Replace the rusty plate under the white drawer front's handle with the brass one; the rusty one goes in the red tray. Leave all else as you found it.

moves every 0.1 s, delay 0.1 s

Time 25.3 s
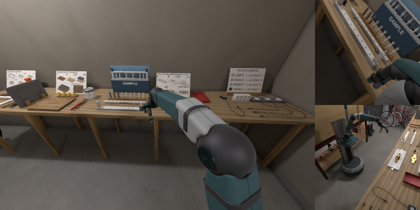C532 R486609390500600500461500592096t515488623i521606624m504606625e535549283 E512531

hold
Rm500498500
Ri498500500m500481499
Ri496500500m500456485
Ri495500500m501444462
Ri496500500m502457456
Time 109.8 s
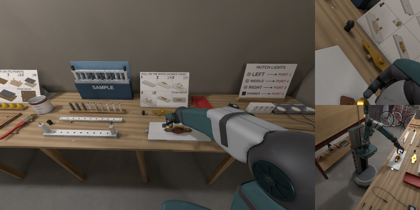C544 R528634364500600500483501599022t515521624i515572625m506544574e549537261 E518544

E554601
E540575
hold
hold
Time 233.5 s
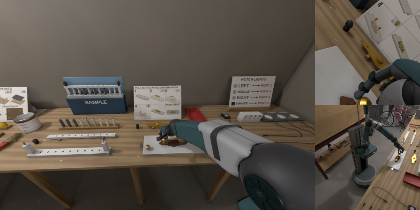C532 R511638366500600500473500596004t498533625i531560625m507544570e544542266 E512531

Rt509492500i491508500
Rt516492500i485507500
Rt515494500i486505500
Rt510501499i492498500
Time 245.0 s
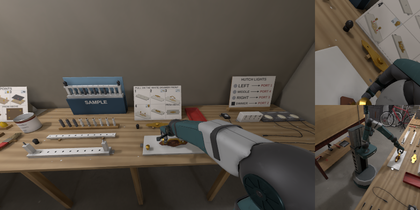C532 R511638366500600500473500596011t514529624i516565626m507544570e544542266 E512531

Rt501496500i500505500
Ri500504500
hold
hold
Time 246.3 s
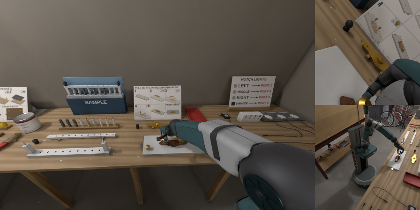C532 R511638366500600500473500596012t515528625i515566626m506544574e544542266 E512531

Rt500508498i501492498m500500498
Rt501512497i502490497m500500497
Ri502490497
Rt501512497i501489497m500500497
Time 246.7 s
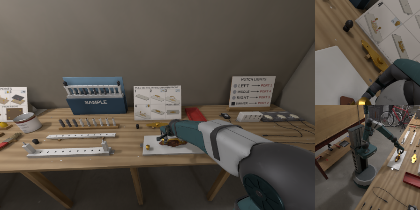C532 R511638366500600500473500596011t515529624i516565626m506544572e544542266 E512531

Ri501489497m500500497
Rm500500497
hold
Rm500500497
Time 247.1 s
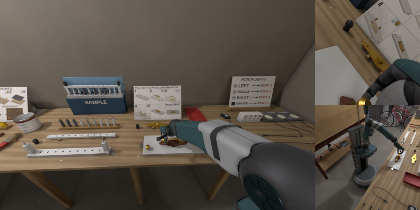C532 R511638366500600500473500596011t515529624i515564626m506544568e544542266 E512531

hold
hold
Rm500500497
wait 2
Rm500501498
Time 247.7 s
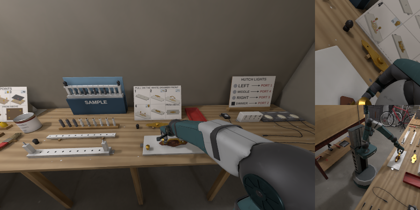C532 R511638366500600500473500596011t515529624i515564626m506544564e544542266 E512531

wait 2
Rt501507498i501493498m500499502
Rt500497500i500503500m500499503
Rt500495500i500505500m500499503
Rm500500503
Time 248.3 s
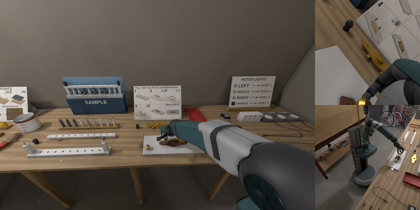C532 R511638366500600500473500596014t515526624i515567626m506544565e544542266 E512531

hold
Rm500500502
Rt500501500i500499500m500500502
Rt500505499i500495499
Rt501511498i501489498
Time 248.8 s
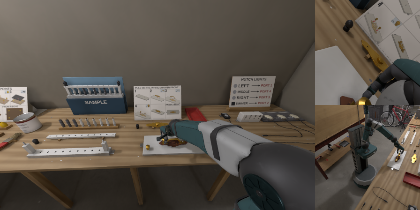C532 R511638366500600500473500596016t515525624i515568626m506544568e544542266 E512531

Rt501515497i502485497m500500501
Rt498513497i502486497
Rm500500501
Rt497513498i503487497
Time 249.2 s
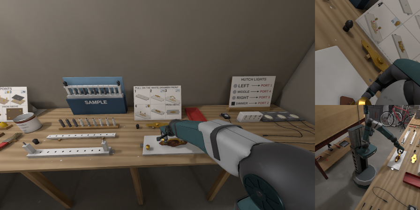C532 R511638366500600500473500596010t514529624i516564625m506544569e544542266 E512531

Rt497513497i504487496
Rt497515497i505486496m500500501
Rt498515497i504486496
Rt499516498i503485496
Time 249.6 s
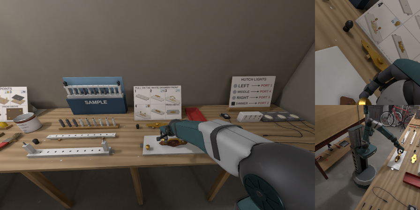C532 R511638366500600500473500596008t507530624i522562626m506544570e544542266 E512531

Rt501516498
Rt502516498i499486496
Rt497503500i503498500
Rt496500500i505501500
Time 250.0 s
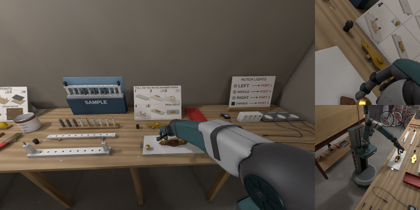C532 R511638366500600500473500596002t501534625i527559626m506544570e544542266 E512531

Rt496498500i505502500
Rt500496500i501504500
Rt506493500i494507500
Rt513492500i488508500
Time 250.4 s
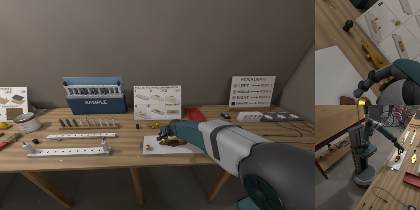C532 R511638366500600500473500596008t500531625i530563626m506544570e544542266 E512531

Rt515493500i486506500
Rt511498500i490501500
Rt505506499i495493499
Rt502513497i499486497
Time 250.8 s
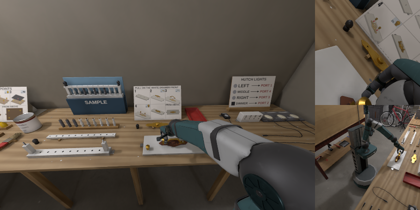C532 R511638366500600500473500596014t515526625i516567626m506544570e544542266 E512531

Rt501515497i501485497
Rt498513497i502487497
Ri503487497
Rt497513497i504487496
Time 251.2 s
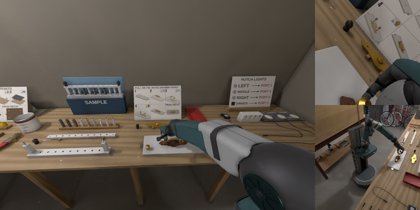C532 R511638366500600500473500596010t513529624i516564626m506544570e544542266 E512531

Rt497514497i505486496
Rt497515497
Rt498516497i503486496
Rt500516498i502485496
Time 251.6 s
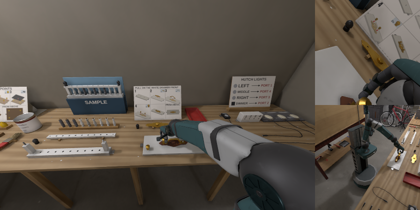C532 R511638366500600500473500596007t506531624i523562626m506544570e544542266 E512531

Rt501516498i501485496
hold
Rt496501500i503500500
Rt496498500i505502500
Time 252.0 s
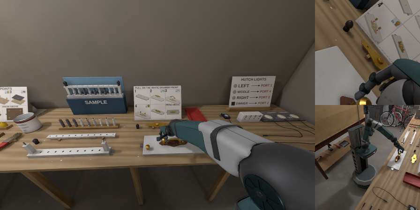C532 R511638366500600500473500596002t501535624i528558626m506544570e544542266 E512531

Rt498496500i503504500
Rt503494500i497506500
Rt510492500i490508500
Rt514493500i486507500
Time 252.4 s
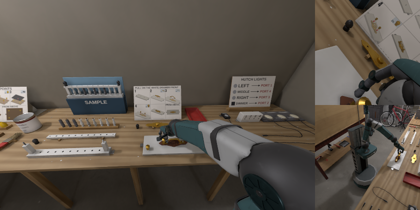C532 R511638366500600500473500596010t502529625i527565626m506544570e544542266 E512531

Rt513496500i489503500
Rt508503499i494496499
Rt504511498i498489498
Rt502515497i500485497
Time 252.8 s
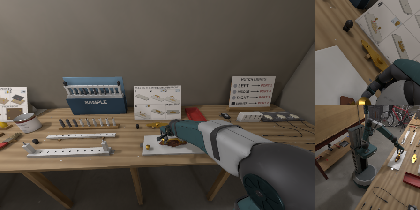C532 R511638366500600500473500596012t515528624i516565625m506544570e544542266 E512531

Rt498513497i501487497
Ri503487497
Rt497513497
Rt498513497i504486496
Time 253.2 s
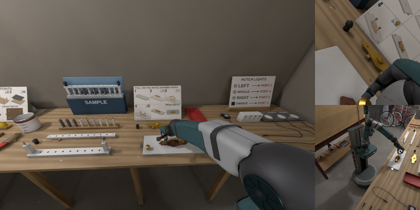C532 R511638366500600500473500596010t512529624i517564626m506544570e544542266 E512531

Rt498514497i504486496
Rt498515497i504486496
Rt499515498i503486496
Rt501515498i501486496
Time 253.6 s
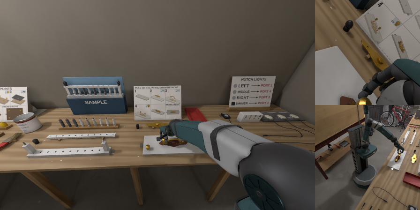C532 R511638366500600500473500596007t506531624i524562626m506544570e544542266 E512531

Rt502515498i499486496
Rt498501500i502499500
Rt497498500i504502500
Rt497497500i503504500
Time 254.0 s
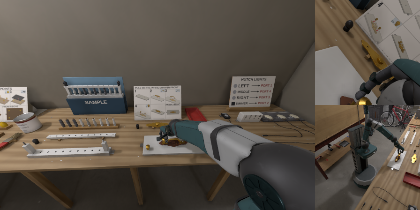C532 R511638366500600500473500596005t502532624i528561626m506544570e544542266 E512531

Rt501495500i500505500
Rt506494500i493506500
Rt512494500i488506500
Rt513495500i488504500
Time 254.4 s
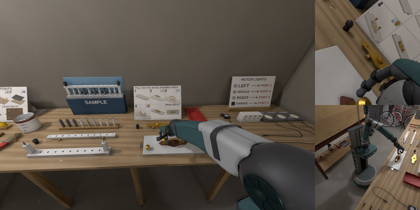C532 R511638366500600500473500596014t506527625i523567626m506544570e544542266 E512531

Rt509501499i492498499
Rt504508498i497491498
Rt502514497i501486497
Rt499514497i502486497
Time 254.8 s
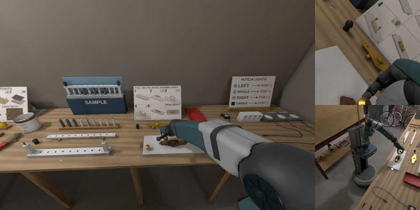C532 R511638366500600500473500596011t515528624i515565625m506544570e544542266 E512531

Rt498512498
hold
hold
Rt499512497i502487497
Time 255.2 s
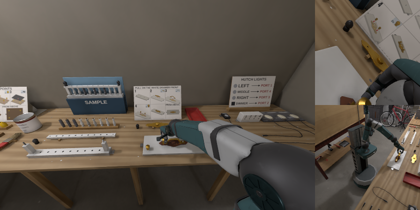C532 R511638366500600500473500596010t513529624i516564625m506544570e544542266 E512531

Rt499513497
hold
Ri503487496
hold
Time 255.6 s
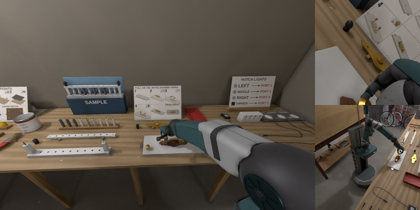C532 R511638366500600500473500596010t511529624i517564626m506544570e544542266 E512531

Rt501500500i501500500
Rt500497500i500503500
Rt500496500i500505500
Rt500497500
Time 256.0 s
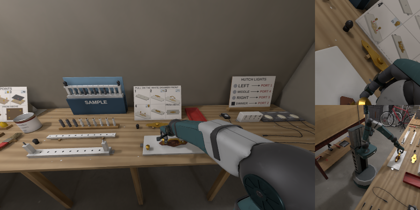C532 R511638366500600500473500596014t510527624i519566626m506544570e544542266 E512531

Rt502497500i499503500
Rt504498500i497501500
Rt504499500i496501500
Rt503502500i497498500
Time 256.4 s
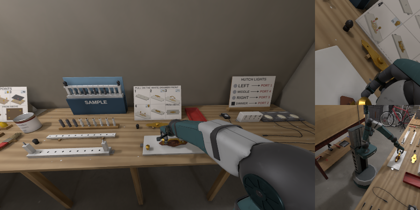C532 R511638366500600500473500596018t513524624i517569626m506544570e544542266 E512531

Rt502507499i499493499
Rt502513498i501487498
Rt501515497i501485497
Rt498513497
